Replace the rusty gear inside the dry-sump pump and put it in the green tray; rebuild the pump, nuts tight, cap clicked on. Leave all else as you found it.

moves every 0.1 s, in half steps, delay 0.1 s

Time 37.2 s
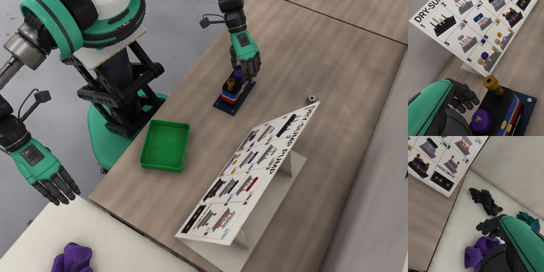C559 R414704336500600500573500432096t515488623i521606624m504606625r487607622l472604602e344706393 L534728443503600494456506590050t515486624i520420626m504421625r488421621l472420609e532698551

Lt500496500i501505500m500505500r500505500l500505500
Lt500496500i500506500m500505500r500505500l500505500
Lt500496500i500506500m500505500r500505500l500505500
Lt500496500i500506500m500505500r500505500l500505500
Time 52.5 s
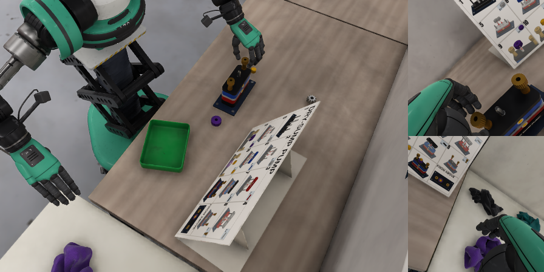C559 R414704336500600500573500432096t515488623i521606624m504606625r487607622l472604602e344706393 L538721451504600495441507580034t515478624i521429625m504429625r487429621l473426609e530695558

L503498501496610502500
L503498501496610502500
L503498501496584502500
L502498499496544502500
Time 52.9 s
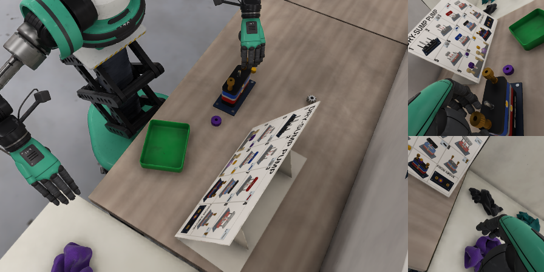C559 R414704336500600500573500432096t515488623i521606624m504606625r487607622l472604602e344706393 L538721451499600493512507599034t515478624i521429625m504429625r487429621l473426609e530696558

L500498500
L498498501500502500500
hold
hold
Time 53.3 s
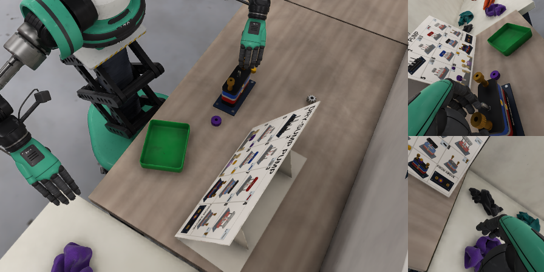C559 R414704336500600500573500432096t515488623i521606624m504606625r487607622l472604602e344706393 L538721451498600492522508597034t515478624i521429625m504429625r487429621l473426609e530696557

hold
hold
L501500502
hold
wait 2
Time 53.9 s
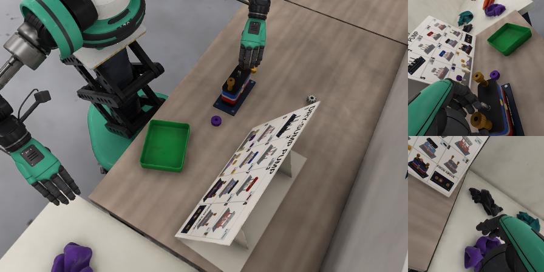C559 R414704336500600500573500432096t515488623i521606624m504606625r487607622l472604602e344706393 L539721451498600492522508597034t515478624i521429625m504429625r487429621l473426609e530696557

L501500502t500497500i500503500m500503500r500502501l500503500
L501500502502498499500t500495500i500505500m500505500r500504501l500505500
hold
L500500500499500498500t500496500i500505500m500505500r500506500l500505500
Lt500496500i500505500m500505500r500506500l500505500
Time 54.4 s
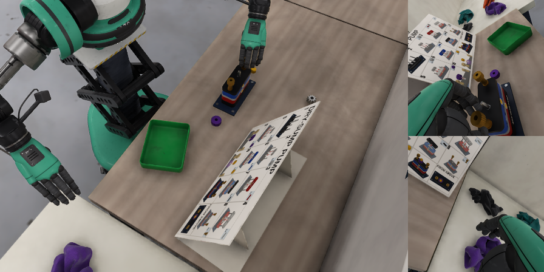C559 R414704336500600500573500432096t515488623i521606624m504606625r487607622l472604602e344706393 L539721451499600492522508597024t515473624i521434625m504434625r487433622l473431609e530696557

L500500500500494500500t500496500i500505500r500506500l500505500
L500500500502458499500t500496500i499500500m500502500r500506500l500505500
L498500501502418499500t500499500i500502500r500505500l500506500
L497498499499394498500t501492498i500505499m500502499
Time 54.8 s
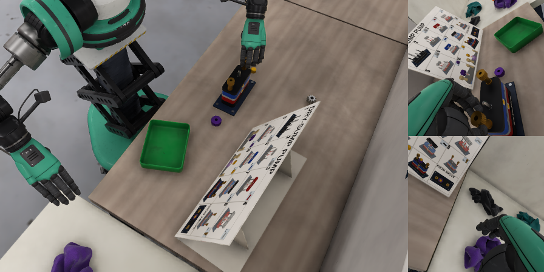C559 R414704336500600500573500432096t515488623i521606624m504606625r487607622l472604602e344706393 L539721451501600493495507600020t515470625i521435626m504436626r487440622l472438609e529695560

L497498499499390498500t501485495i500510497m500505498
L499498498499386498500t502482494i499512496m500507497e518498458
L501496497499382498500i499512496
L503496496499378498500i499513496m500508498r500501500l500501500
